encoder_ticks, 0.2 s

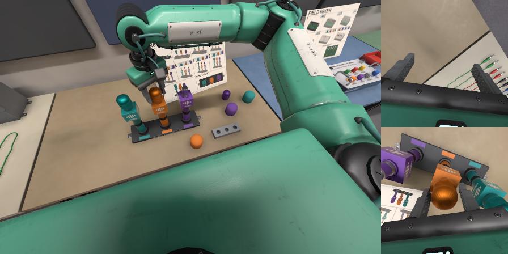R joints 97 20 -85 109 -81 95 -120, 475 2 224, 0 0 -100, -49 87 -1, 53. L joints 100 80 -76 113 -78 111 -107, 448 460 297, -1 0 -100, -60 80 1, 110. Torso joints 592. Base. Camera 118 -18 567, 48 -15 -86, -30 -95 0
3155,2275,1076,3289,1121,3124,685,53,3185,2962,1182,3339,1156,3316,827,110,592,0,0,2048

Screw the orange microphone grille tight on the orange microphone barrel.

3155,2276,1076,3290,1121,3125,685,53,3185,2962,1182,3339,1156,3316,827,110,592,0,0,2048
